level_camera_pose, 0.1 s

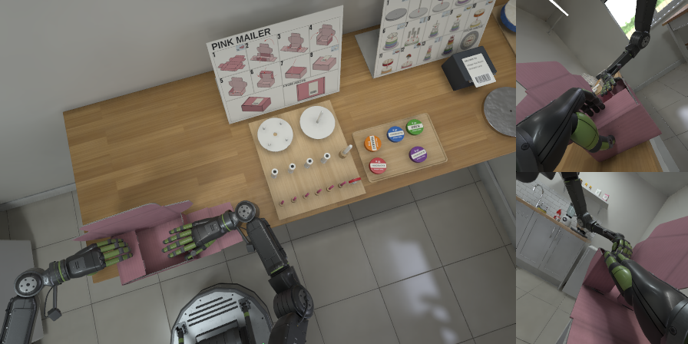R -212 1046 -9, -54 78 -33, -75 -62 -25, 28, tips 50 105 75, 27 143 96, 5 153 102, -18 145 97, -40 123 84. L -419 976 -41, 50 84 20, -78 54 -31, 55, tips 15 -12 125, 21 -82 126, 4 -82 125, -12 -81 121, -28 -82 109. Base. Camera 1050, 0 97 22, 100 0 0
R447761248446578467425438475028t500500500i500500500m500500500r500500500l500500500 L395744240550584520422554469055t500500500i500500500m500500500r500500500l500500500 B500500500

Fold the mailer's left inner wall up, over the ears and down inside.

R447764248448578466424439477030t500498504r501501501l499497503 L396746240537592516415540467034t501482498i500508499m500504499r500503500l500502500
